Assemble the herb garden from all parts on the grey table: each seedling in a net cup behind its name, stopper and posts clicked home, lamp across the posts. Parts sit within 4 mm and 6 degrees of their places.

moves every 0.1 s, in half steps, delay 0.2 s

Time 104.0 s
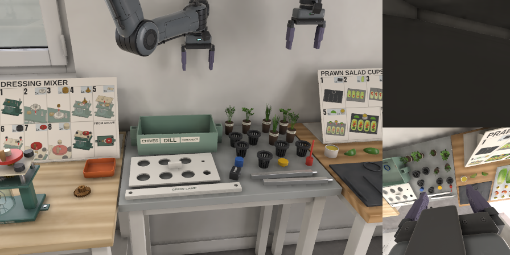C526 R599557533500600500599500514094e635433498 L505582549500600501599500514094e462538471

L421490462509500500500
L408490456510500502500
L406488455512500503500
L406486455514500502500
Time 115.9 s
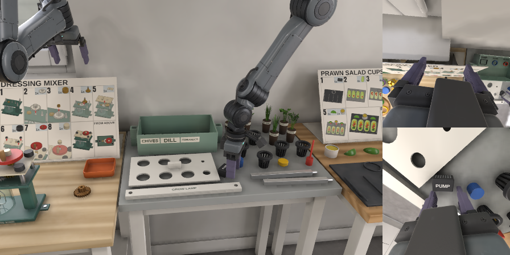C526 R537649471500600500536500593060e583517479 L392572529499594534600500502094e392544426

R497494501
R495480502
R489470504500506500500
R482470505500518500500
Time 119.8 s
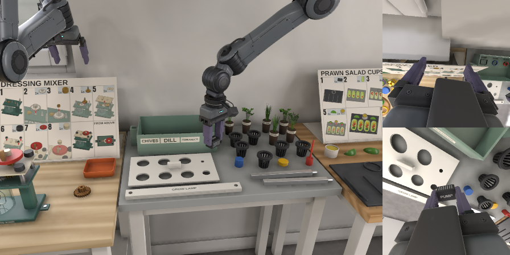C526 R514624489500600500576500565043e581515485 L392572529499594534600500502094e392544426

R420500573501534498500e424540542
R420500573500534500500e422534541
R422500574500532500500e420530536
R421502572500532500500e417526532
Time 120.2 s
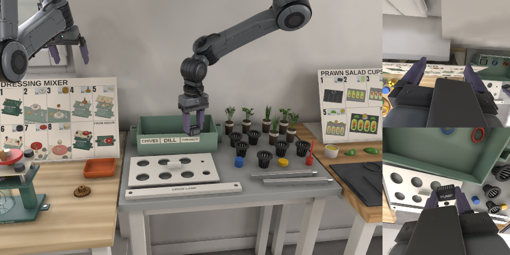C526 R498623503500600500589500546043e565523494 L392572529499594534600500502094e392544426

R421508572500532500500e413522533
R423516572500530500500e410518529
R428532566500526500500e409514522
R436546559502520501500e411510517
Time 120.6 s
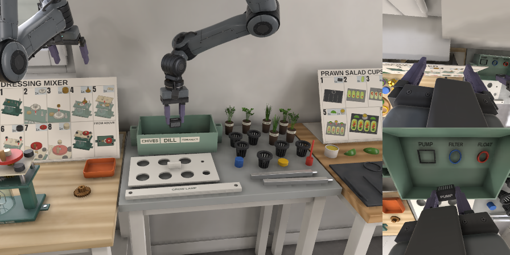C526 R481625520500600500597500523043e546528501 L392572529499594534600500502094e392544426

R457556542502512501500e426506508
R476556524e444506503
R491546511
R498530505
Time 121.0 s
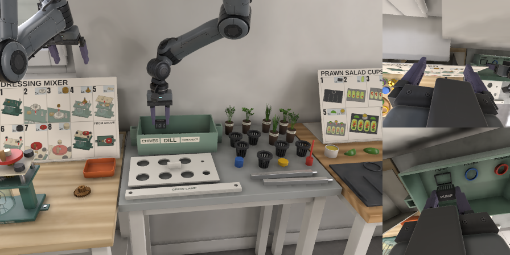C526 R469635531500600499599500510043e529530503 L392572529499594534600500502094e392544426

R500514500
hold
R502500501
hold
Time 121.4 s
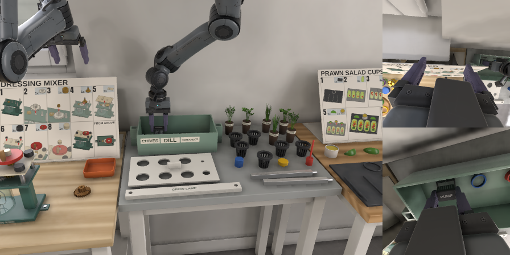C526 R468641531500600500599500511043e526531503 L392572529499594534600500502094e392544426

hold
hold
R500502500
R500508500
R500510500
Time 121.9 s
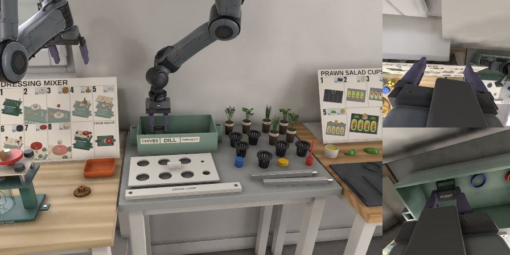C526 R468641532500600500599500511043e526531503 L392572529499594534600500502094e392544426

R500510500
R499510502503500499500
R498512499
R498510499
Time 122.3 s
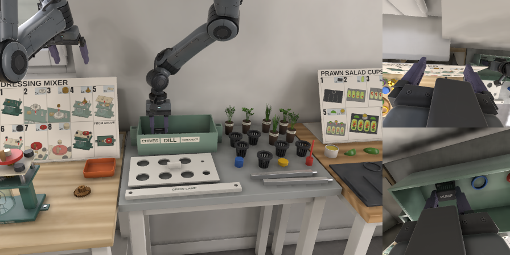C526 R468644532500600501599500511043e524531502 L392572529499594534600500502094e392544426

R500510500
R500510500500500500512
R500508500
R500504500
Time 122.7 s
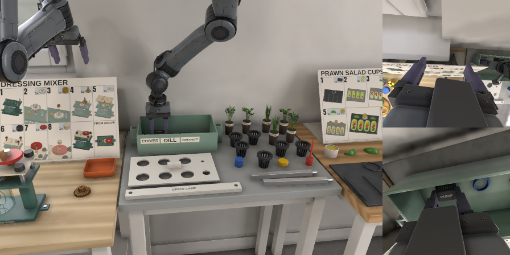C526 R468646532500600501599499511043e522532502 L392572529499594534600500502094e392544426

hold
hold
hold
hold
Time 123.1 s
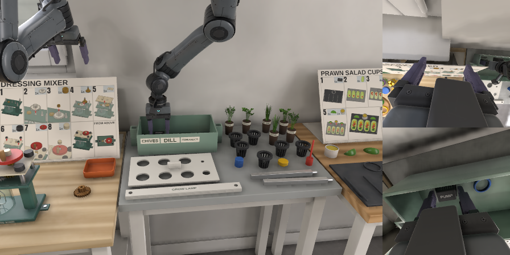C526 R468647532500600501599499511055e522532501 L392572529499594534600500502094e392544426

hold
R503482499
R506462496
R520442489
R535432481
R559438468e591488493
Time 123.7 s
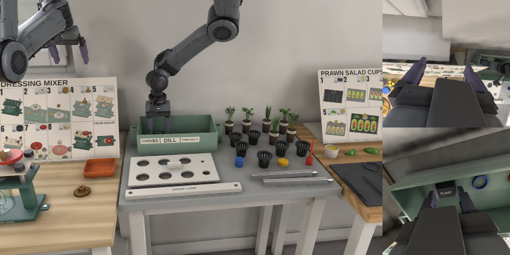C526 R469641531500600501599499511055e530531502 L392572529499594534600500502094e393544426

R575452455497500501500e597484485
R585470449
R589486446498500499491
R591496445
